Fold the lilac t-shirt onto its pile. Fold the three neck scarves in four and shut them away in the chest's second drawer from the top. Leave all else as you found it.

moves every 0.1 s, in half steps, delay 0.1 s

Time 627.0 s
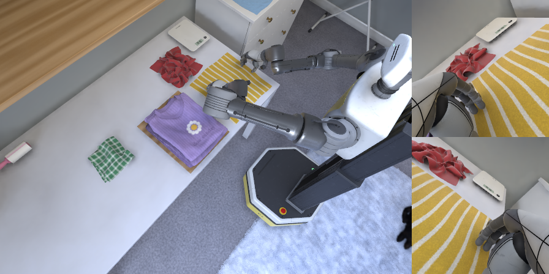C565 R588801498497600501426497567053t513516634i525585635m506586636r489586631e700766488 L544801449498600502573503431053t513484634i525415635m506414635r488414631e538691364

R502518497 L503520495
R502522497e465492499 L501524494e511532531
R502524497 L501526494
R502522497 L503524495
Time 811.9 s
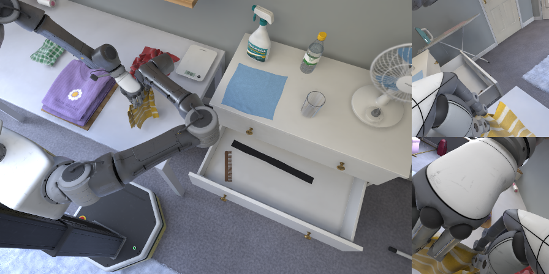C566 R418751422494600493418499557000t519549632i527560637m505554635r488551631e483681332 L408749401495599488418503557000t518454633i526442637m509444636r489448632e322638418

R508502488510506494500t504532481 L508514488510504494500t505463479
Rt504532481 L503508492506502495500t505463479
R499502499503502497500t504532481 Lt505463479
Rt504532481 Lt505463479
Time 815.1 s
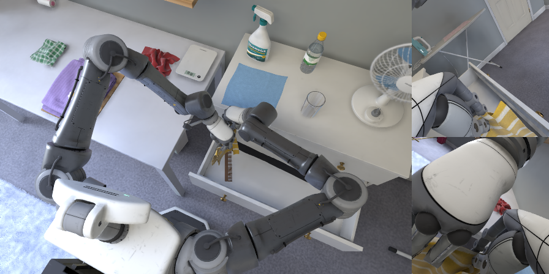C566 R515751372498600501420498560000t519549632i527560637m505554635r488551631e581680278 L505751351500600496420503560000t518454633i526442637m509444636r489448631e418641369

Rt504532481 Lt505463479 B496430500
Rt504532481 Lt505463479 B497430501
Rt504532481 Lt505463479 B497431501
Rt504532481 Lt505463479 B496431500
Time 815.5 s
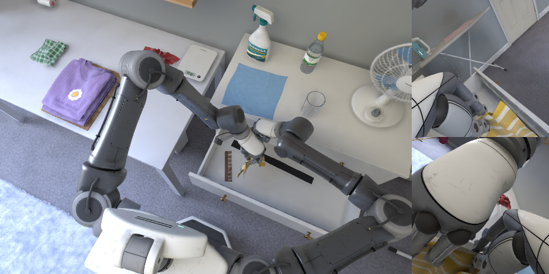C566 R547751356498600501420498560000t519549632i527560637m505554635r488551631e615680260 L536751335500600496420503559000t518454633i526442637m509444636r489448631e452641351

Rt504532481 Lt505463479 B496433500
Rt504532481 Lt505463479 B497435501
Rt504532481 Lt505463479 B497437501
Rt504532481 Lt505463479 B497439501
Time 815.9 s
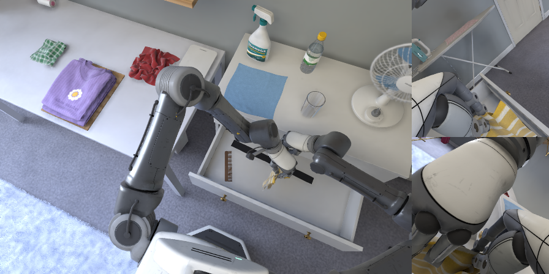C566 R570751344498600501420498560000t519549632i527560637m505554635r488551631e635680250 L559751323500600496420502559000t518454633i526442637m509444636r489448631e472641341

Rt504532481 Lt505463479 B497441500
Rt504532481 Lt505463479 B497443500
Rt504532481 Lt505463479 B496447500
R489506515497500497500t504532481 Lt505463479 B496451500
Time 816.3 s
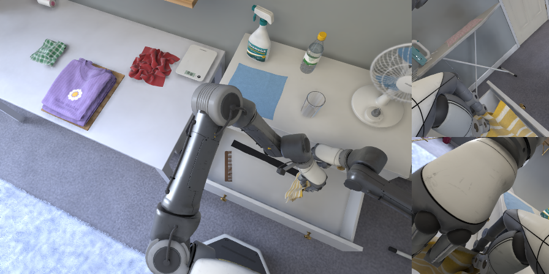C566 R594751331498600502420497560000t519549632i527560637m505554635r488551631e658681240 L584751309500600497419502559000t518454633i525442637m509444636r489448631e495642330

R482508524t504532481 Lt505463479 B497454500
R482508522t504532481 Lt505463479 B498458502
Rt504532481 Lt505463479 B498462502
Rt504532481e500510500 Lt505463479 B498466500
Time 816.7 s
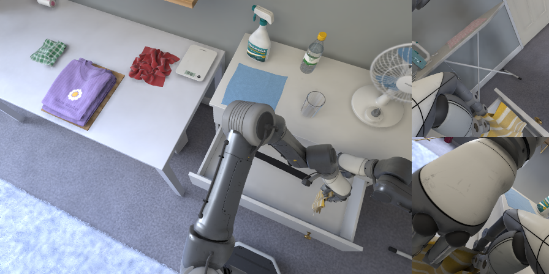C566 R611752324499600501419499559000t519549632i527560637m505554635r488551631e674681236 L601752302500600496419503559000t518454633i525442637m509444636r489448631e511643322

Rt504532481 Lt505463479 B498470499
Rt504532481 L498498489t505463479 B498474499
Rt504532481 Lt505463479 B498478499
R493502501t504532481 Lt505463479 B499482500
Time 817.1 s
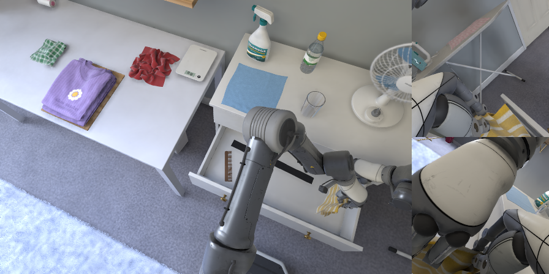C566 R623751317499600501419498559000t519549632i527560637m505554635r488551631e687680228 L613751296500600496419502559000t518454633i525442637m509444636r489448631e523643315

Rt504532481 Lt505463479 B500487500
Rt504532481 Lt505463479 B500492501
Rt504532481 Lt505463479
Rt504532481 Lt505463479
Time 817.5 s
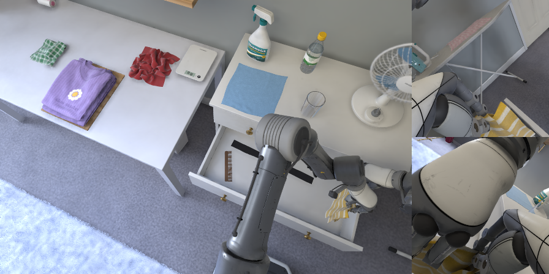C566 R629751314499600501419498559000t519549632i527560637m505554635r488551631e691680227 L619751293500600496419502559000t518454633i525442637m509444636r489448631e528643313

Rt504532481 Lt505463479
Rt504532481 Lt505463479
Rt504532481 Lt505463479
Rt504532481 Lt505463479
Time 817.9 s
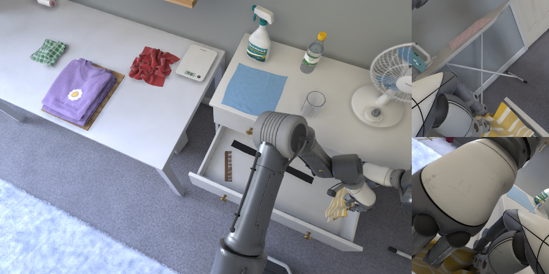C566 R628752315499600501419499559000t519549632i527560637m505554635r488551631e692680226 L618751294501600496419503559000t518454633i525442637m509444636r489448631e529643313

Rt504532481 Lt505463479
Rt504532481 Lt505463479
Rt504532481 Lt505463479
Rt504532481 Lt505463479
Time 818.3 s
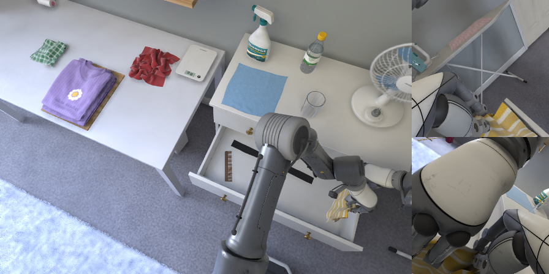C566 R629751314499600501419498559000t519549632i527560637m505554635r488551631e692680226 L619751293500600496419502559000t518454633i525442637m509444636r489448631e529643313

Rt504532481 L496500498t505463479
Rt504532481 Lt505463479
R496502496t504532481 L495504494t505463479
R496512496t504532481e497534505 L495514494t505463479e544534493
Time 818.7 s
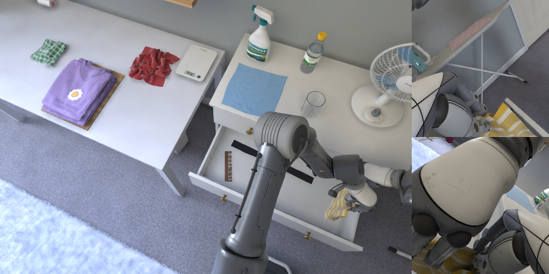C566 R628752315499600501419499559000t519549632i527560637m505554635r488551631e692680226 L619751293500600496419503559000t518454633i525442637m509444636r489448631e529642312

R496530496t504532481e495550507 L495530497t505463479e543548491
R496546498t504532481e497560508 L496546498t505463479e544562493
R496554501t504532481e495566510 L494554500t505463479e544570495
R494552500t504532481e495564507 L494552500t505463479e544566495
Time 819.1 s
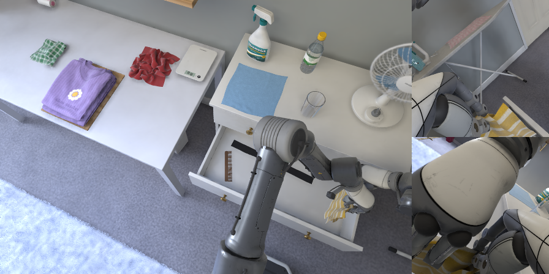C566 R629757314499600501419499559000t519549632i527560637m505554635r488551631e692686226 L619757293500600496419503559000t518454633i525442637m509444636r489448631e529648313

R493540498t504532481e497556505 L493544498t505463479e544558493
R495534497t504532481e497550505 L495538497t505463479e543554491
R496536496t504532481e497552505 L495536497t505463479e542554490
R497540497t504532481e497556505 L495540497t505463479e542558490
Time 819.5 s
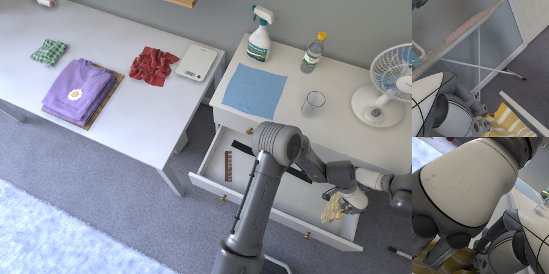C566 R628767315499600501419499559000t519549632i527560637m505554635r488551631e692695226 L619766293501600496419503559000t518454633i525442637m509444636r489448631e529658313

R497544497t504532481e495560507 L495544497t505463479e543560491
R496538498t504532481e495556507 L496540498t505463479e543556491
R494524500t504532481e495548507 L496528498t505463479e540546488
R494510500t504532481 Lt505463479e536530489
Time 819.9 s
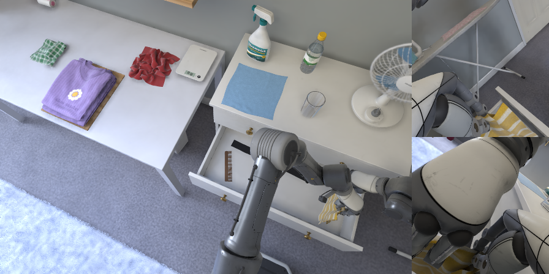C566 R629775314499600501419499559000t519549632i527560637m505554635r488551631e692704226 L619775293500600496419503559000t518454633i525442637m509444636r489448631e529666313

Rt504532481 Lt505463479
Rt504532481 Lt505463479
Rt504532481 Lt505463479
Rt504532481 Lt505463479
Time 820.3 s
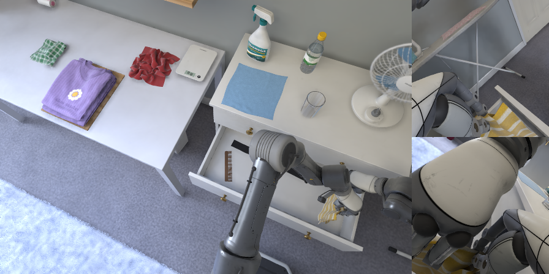C566 R628776315499600501419499559000t519549632i527560637m505554635r488551631e692705226 L619776293501600496419503559000t518454633i525442637m509444636r489448631e529668312

Rt504532481 Lt505463479
R497506497t504532481 L497508497t505463479
R503514497t504532481 L502514496t505463479
R511522498t504532481 L510524496t505463479
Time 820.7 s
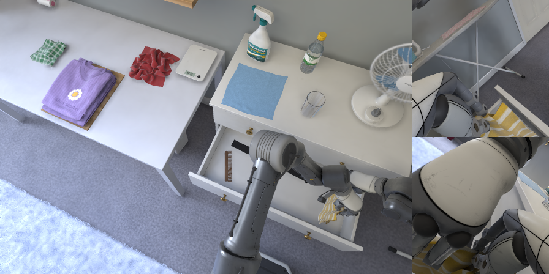C566 R629777315499600501419499559000t519549632i527560637m505554635r488551631e692706226 L619776293500600496419503559000t518454633i525442637m509444636r489448631e529668313

R520530495500502500500t504532481 L516534497500502500500t505463479
R523534496t504532481 L519538494t505463479
R524536494t504532481 L520538493t505463479
R522534494t504532481 L517540493500500500500t505463479
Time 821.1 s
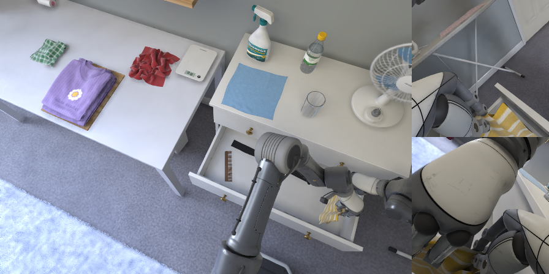C566 R633782314498600501420498560000t519549632i527560637m505554635r488551631e693709224 L623782292500600496420503560000t518454633i525442637m509444636r489448631e534673313

R520534493t504532481 L516540491t505463479
R520538493t504532481 L516540491t505463479
R517538493t504532481 L513542491t505463479
R515540490t504532481 L513542488t505463479
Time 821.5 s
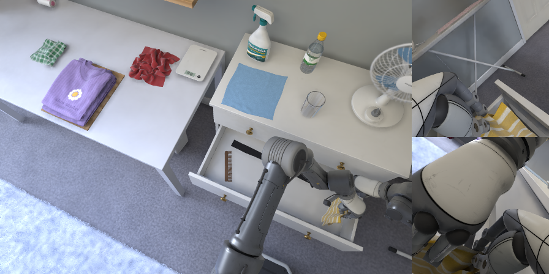C566 R639790313498600501420498560000t519549632i527560637m505554635r488551631e694713221 L628790291500600496420502560000t518454633i525442637m509444636r489448631e540681313

R515538490t504532481 L513542488t505463479
R515538490t504532481 L513542488t505463479
R513538491t504532481e493536507 L512542489t505463479
R512536492t504532481e493532507 L509536489t505463479
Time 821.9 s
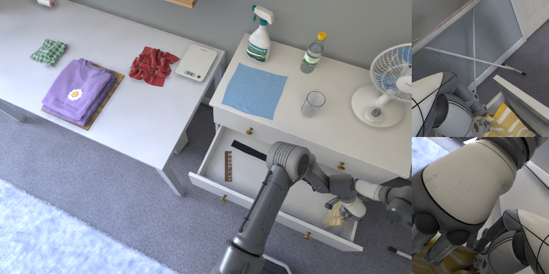C566 R643798311498600501420498560000t519549632i527560637m505554635r488551631e695717219 L632798290500600496420502560000t518454633i525442637m509444636r489448631e545689312

R509526492t504532481 L508530491t505463479
R503516495t504532481 L502520493500500500500t505463479
Rt504532481 L496510496t505463479
Rt504532481 Lt505463479
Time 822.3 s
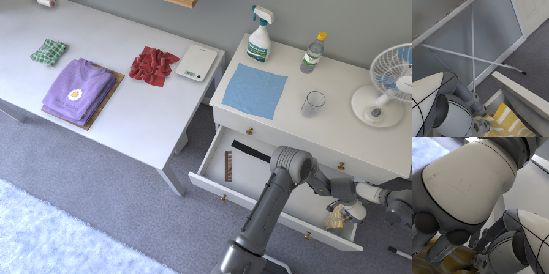C566 R646804310498600501420498560000t519549632i527560637m505554635r488551631e695719218 L635804288500600496420502560000t518454633i525442637m509444636r489448631e548694311

R496500498t504532481 Lt505463479
Rt504532481 Lt505463479
Rt504532481 Lt505463479
Rt504532481 Lt505463479
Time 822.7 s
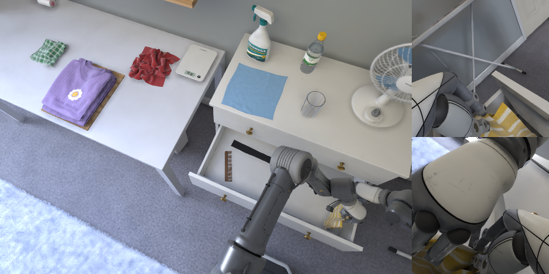C566 R646804310498600501420498560000t519549632i527560637m505554635r488551631e695719218 L635804288500600496420502560000t518454633i525442637m509444636r489448631e548694311

R496504498t504532481 L495508497t505463479
R496512498t504532481 L495516497t505463479
R499520499t504532481 L496524496t505463479
R499526499t504532481 L496532496t505463479
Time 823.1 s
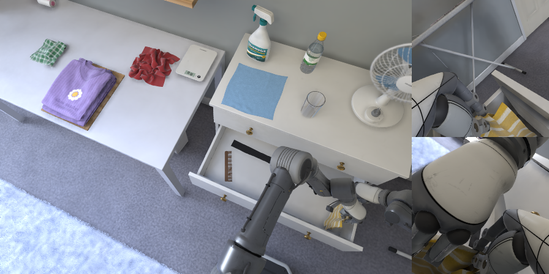C566 R646805310498600501420498560000t519549632i527560637m505554635r488551631e695720218 L635805288500600496420502560000t518454633i525442637m509444636r489448631e548695311

R492528500t504532481 L487532498499500499500t505463479
R481526503499500496500t504532481 L480528502t505463479
R477522507498500494500t504532481 L473526506499500496500t505463479
R474520507498502494500t504532481 L471526507t505463479
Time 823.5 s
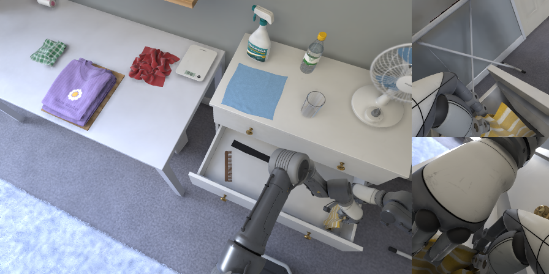C566 R645811310499600501420499559000t519549632i527560637m505554635r488551631e693724220 L634811289501600495420503560000t518454633i525442637m509444636r489448631e547701312

R474522507498502494500t504532481 L471528507497498497500t505463479
R474522507498500494500t504532481 L473526506497498497500t505463479
R476522506t504532481 L471526504499500496500t505463479
R476520506500500494500t504532481 L473526506499500496500t505463479
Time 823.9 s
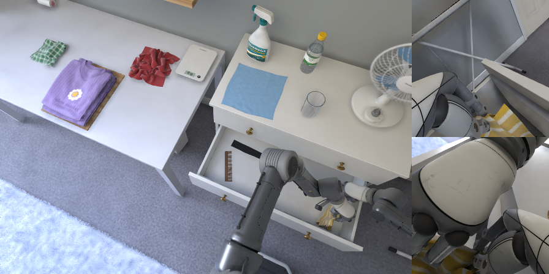C566 R639816313502600498420503560000t519549632i527561637m505554635r488551631e690728226 L629816291504600494420507560000t518454633i525442637m509444636r489448631e539709316

R476522506500500494500t504532481 L471526507497500497500t505463479
R473522506499500496500t504532481 L470526505497500497500t505463479
R476522506498500494500t504532481 L473526506499500496500t505463479
R476522506t504532481 L473526506497500497500t505463479
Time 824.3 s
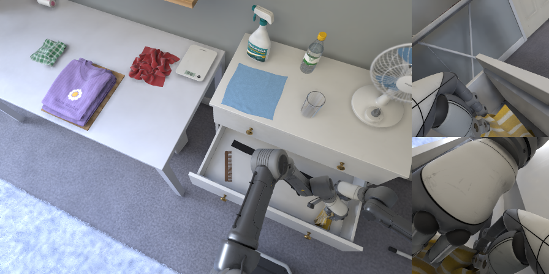C566 R635820314505600498420505559000t519549632i527561637m505554635r488551631e687731229 L625820293507600493421510560000t518454633i525442637m509444636r489448631e535713318

R476522506499500496500t504532481e474522528 L473526506497500497500t505463479
R476522506499502496500t504532481 L473526506t505463479
R476520506499500496500t504532481 L473526506499500496500t505463479
R474522504499500496500t504532481 L473526506t505463479
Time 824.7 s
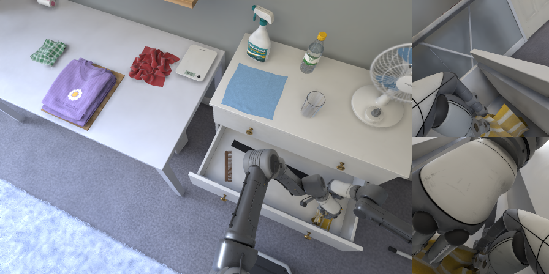C566 R631825317507600496420508560000t519549632i527561637m505554635r488551631e684733233 L621825295509599491421512560000t518454633i525442637m509444636r489448631e529719319

R476522506498500494500t504532481 L471526507497498497500t505463479
R474522504t504532481 L473526506497498497500t505463479
R474522504499500496500t504532481 L473526506499500496500t505463479
R477522504500500494500t504532481 L473524506t505463479
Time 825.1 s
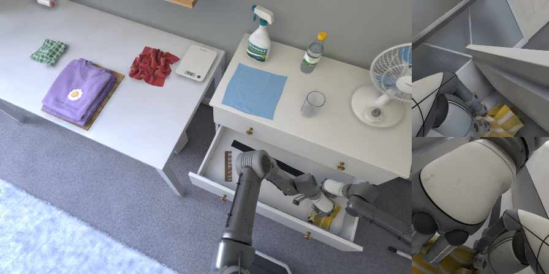C566 R626830318510599494420511559000t519550632i527561637m505554635r488551631e679737237 L616830297512599490421516559000t518454633i525442637m509444636r489448631e524725320

R476520506500500494500t504532481 L473522506499500499500t505463479
R474518504499500496500t504532481 L473522506497500497500t505463479
R473518506499500496500t504532481 L471522507t505463479
R473520506499502496500t504532481 L470522508497500497500t505463479
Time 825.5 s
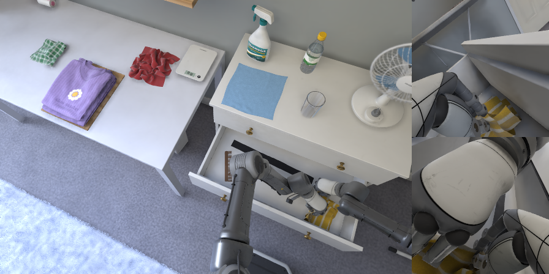C566 R622834321513599494420514559000t519550632i527561637m505554635r488551631e675741241 L612834299514598489422518559000t518454633i525442637m509444636r489448631e518730320

R473518506499500496500t504532481 L471520507499500496500t505463479
R473518506499500496500t504532481 L471522504499500496500t505463479
R473518506499500496500t504532481 L473522506t505463479
R474518507499500496500t504532481e462514529 L471520507499500499500t505463479
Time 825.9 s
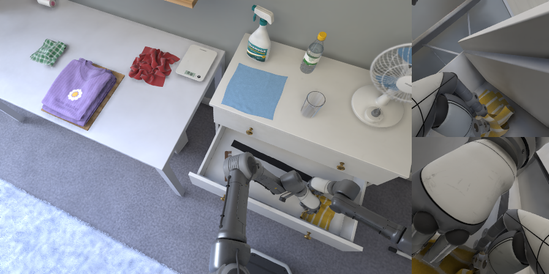C566 R616838323515599493421517559000t519550632i527561637m505554635r488551631e670744244 L606838301517598488422521559000t518454633i525442637m509444636r489448631e513734320

R476518506t504532481 L471520507499500499500t505463479
R473518506499500499500t504532481 L471520507499498499500t505463479
R473516506499500499500t504532481 L473518506t505463479
R473514506t504532481 L471518507500500500500t505463479
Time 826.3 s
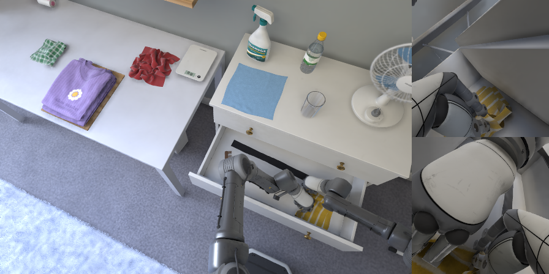C566 R611843325517598491421518559000t519550632i527561637m505554635r488551631e664747248 L601843304519597487422523559000t518454633i525442637m509444636r489448631e509738319

R477512504t504532481 L474518504t505463479
R483510502t504532481 L480514502t505463479
R489506499t504532481 L486508499t505463479
Rt504532481 Lt505463479
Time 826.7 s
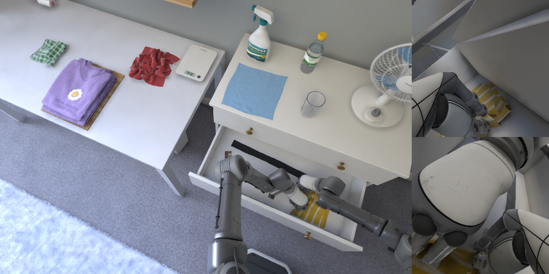C566 R607845327517598491421519559000t519550632i527561637m505554635r488551631e659749251 L597846306519597487423523559000t518454633i525442637m509444636r489448631e506739319

R498500494t504532481 L496502496t505463479
Rt504532481 Lt505463479
Rt504532481 Lt505463479
Rt503525486i494477489m501493495r500503500 Lt504469484i495522490m497510494r500498500
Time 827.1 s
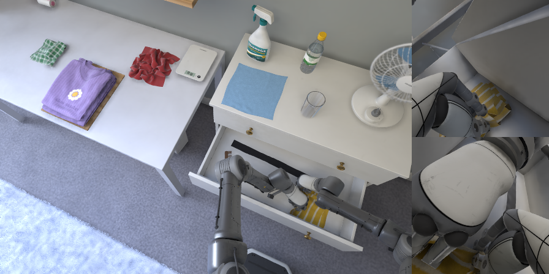C566 R606846327517598492421519559000t519550632i527561637m505554635r488551631e659749251 L596846306519597487423523559000t518454633i525442637m509444636r489448631e506740319

R496500496t499506496i497492495m501504498r500509500 L495502497t500490494i498506496m498499497r500491500
R495500497t497486502i499509500m501514501r501513500 L492500497t498510500i499491499m499488499r500488500
R492500497t496480503i498509499m501515501r500516501 L490500498t497515501i500485500m500486500r500484501
R492498497t496479503i498510499m501513501r500510500 L490500501t497518502i500487499m500487501r500490500
